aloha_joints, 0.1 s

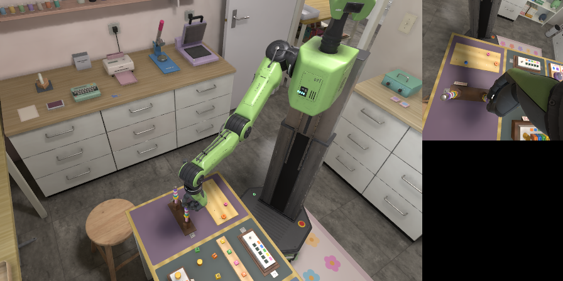R joints 50 -2 42 -97 -133, 623 -190 951, 35 -41 -84, -60 59 -54, 8, tips 14 35 124, 24 58 125, 6 58 125, -10 41 64. Torso joints 832. Base. Camera 1085 235 1925, -58 -42 -70, -62 79 5
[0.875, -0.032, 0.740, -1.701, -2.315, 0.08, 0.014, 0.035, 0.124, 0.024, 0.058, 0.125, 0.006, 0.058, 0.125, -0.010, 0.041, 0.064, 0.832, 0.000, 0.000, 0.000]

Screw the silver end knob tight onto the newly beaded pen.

[0.882, -0.037, 0.724, -1.622, -1.871, 0.00, 0.016, 0.041, 0.122, 0.023, 0.055, 0.124, 0.006, 0.056, 0.124, -0.010, 0.041, 0.061, 0.832, 0.000, 0.000, 0.000]
